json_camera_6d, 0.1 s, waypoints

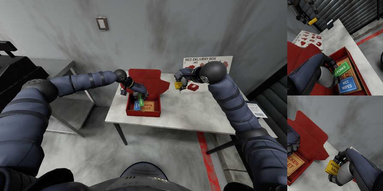R 201 -62 535, -1 52 85, -8 -85 52, 40, tips 15 18 124, 21 73 125, 4 73 125, -12 73 122, -27 69 109. L -19 25 656, 1 65 76, -99 9 -6, 25, tips 16 -26 124, 21 -66 125, 4 -65 125, -12 -63 121, -28 -63 109. Base. Camera 646, 0 -66 -75
{"right": {"position": [0.201, -0.062, 0.535], "rotation": [-0.997, 0.059, -0.053, -0.078, -0.852, 0.519], "gripper": 0.040, "thumb": [0.015, 0.018, 0.124], "index": [0.021, 0.073, 0.125], "middle": [0.004, 0.073, 0.125], "ring": [-0.012, 0.073, 0.122], "little": [-0.027, 0.069, 0.109]}, "left": {"position": [-0.019, 0.025, 0.656], "rotation": [0.103, 0.754, -0.648, -0.995, 0.085, -0.059], "gripper": 0.025, "thumb": [0.016, -0.026, 0.124], "index": [0.021, -0.066, 0.125], "middle": [0.004, -0.065, 0.125], "ring": [-0.012, -0.063, 0.121], "little": [-0.028, -0.063, 0.109]}, "base": [0.000, 0.000, 0.000]}

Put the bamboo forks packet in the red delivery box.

{"right": {"position": [0.201, -0.062, 0.535], "rotation": [-0.997, 0.059, -0.054, -0.078, -0.852, 0.518], "gripper": 0.026, "thumb": [0.015, 0.033, 0.122], "index": [0.021, 0.066, 0.124], "middle": [0.004, 0.069, 0.124], "ring": [-0.013, 0.070, 0.121], "little": [-0.027, 0.069, 0.109]}, "left": {"position": [0.007, 0.038, 0.667], "rotation": [-0.054, 0.752, -0.657, -0.999, -0.039, 0.038], "gripper": 0.010, "thumb": [0.016, -0.038, 0.120], "index": [0.021, -0.060, 0.124], "middle": [0.004, -0.060, 0.123], "ring": [-0.012, -0.064, 0.121], "little": [-0.028, -0.063, 0.109]}, "base": [0.000, 0.000, 0.001]}
